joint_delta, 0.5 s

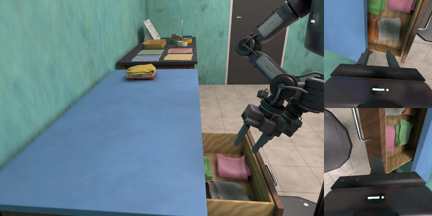R joints 48 17 -140 108 41 -85 7, 236 -36 745, 56 0 -83, 83 0 56, 0. L joints -30 13 -1 132 -28 -75 -51, 365 200 870, 40 -1 -92, -92 1 -40, 50. Torso joints 784. Base. Camera 534 850 1285, 12 -91 -41, -99 -11 -4

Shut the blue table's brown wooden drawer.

R452485502402492553519501 B500500500
